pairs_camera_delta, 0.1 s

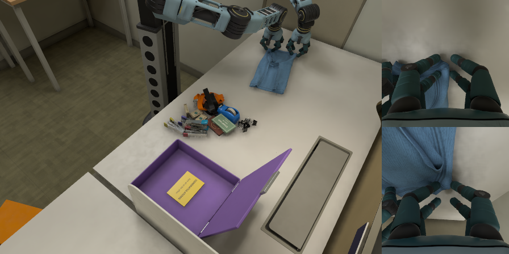R 404 -409 1372, 16 37 92, -89 -34 29, 17, tips 18 -16 131, 19 17 131, -19 17 131, -19 -17 131. L 521 -375 1345, 10 49 87, 89 34 -29, 17, tips 19 17 131, 19 -17 131, -19 -16 131, -19 17 131. Base. Camera 1563, 0 -64 -77

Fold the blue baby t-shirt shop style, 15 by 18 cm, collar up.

R: position x=+0 y=-1 z=+0 rotation rx=+0.0 ry=-0.1 rz=+0.1 grip=+1 thumb thumb_x=+0 thumb_y=-1 thumb_z=+0 index index_x=+0 index_y=+0 index_z=+0 middle middle_x=+0 middle_y=+0 middle_z=+0 ring ring_x=+0 ring_y=-1 ring_z=+0 | L: position x=+0 y=+0 z=+0 rotation rx=+0.1 ry=+0.0 rz=+0.0 grip=+1 thumb thumb_x=+0 thumb_y=+1 thumb_z=+0 index index_x=+0 index_y=+0 index_z=+0 middle middle_x=+0 middle_y=-1 middle_z=+0 ring ring_x=+0 ring_y=+0 ring_z=+0 | base forward=+0 left=+0 turn_left=+0.0
